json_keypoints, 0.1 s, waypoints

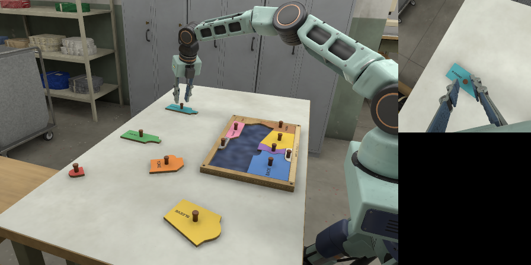R 696 -372 911, 23 -26 -94, -74 -67 0, 32. Base. Camera 249 699 1335, 29 -84 -45, -94 -34 2
{"arm": {"points": [668.6, -340.9, 1024.0, 715.4, -354.3, 911.3, 676.9, -389.3, 911.5]}, "base": [0.0, 0.0, 0.000]}

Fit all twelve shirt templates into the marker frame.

{"arm": {"points": [668.8, -340.4, 1013.9, 715.5, -354.2, 901.2, 676.7, -388.9, 901.4]}, "base": [-0.4, -0.2, 0.000]}
